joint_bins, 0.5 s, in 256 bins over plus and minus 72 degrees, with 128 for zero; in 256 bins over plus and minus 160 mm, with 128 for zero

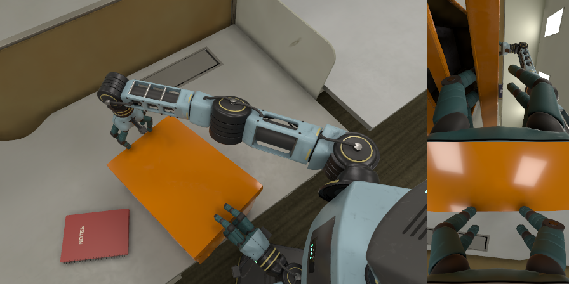R joints 84 19 -64 18 -115 92 121, 641 -345 186, 0 0 -100, 56 83 0, 70, tips 19 -43 131, 19 43 131, -19 43 131, -19 -43 131. L joints 60 7 -120 124 -45 -96 -83, 321 -122 230, 84 -54 3, -2 2 100, 34, tips 18 25 131, 19 -26 131, -19 -25 131, -19 25 131. Torso joints 691. Camera 310 71 995, 9 -47 -88, -98 -18 0

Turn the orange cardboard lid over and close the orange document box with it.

128 128 128 128 128 128 128 159 128 128 128 128 128 128 128 128 128 128 128 128 127 129 127 132 128 125 126 74 128 128 128 128 130 129 128 128 128 128 128 128 128
